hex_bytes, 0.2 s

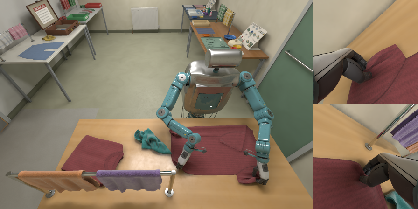R 165 978 375, 0 100 -1, -70 -1 -71, 11, tips 16 37 123, 21 61 125, 4 64 125. L 620 979 296, -1 100 -1, -14 1 99, 10, tips 15 -36 123, 21 -60 124, 4 -63 124. Base. Camera 1793, 0 72 70, 100 1 0

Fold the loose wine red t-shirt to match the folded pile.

8017F67F6800800800D808007F28008008008008008008007FD8117EF800800800F3080D7957EC7FF8407F18008227F3800800800
